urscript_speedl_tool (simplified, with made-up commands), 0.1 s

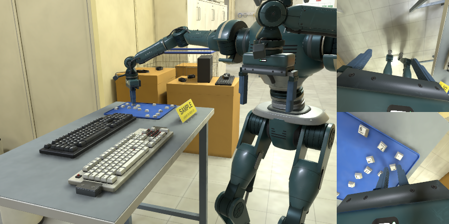R -202 389 1600, 0 100 0, -34 0 94, 23. L 233 191 725, 0 100 0, -72 0 70, 110. Base. Camera 419, -1 28 96, 100 3 0

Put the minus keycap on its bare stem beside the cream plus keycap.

right: speedl(in_tool([0.001, 0.002, 0.031, 0.00, 0.00, 0.00]), a=5)
right: rq_move(202)
left: speedl(in_tool([0.000, 0.000, 0.000, 0.00, 0.00, 0.00]), a=5)
left: rq_move(0)
set_base([0.000, 0.000, 0.00])
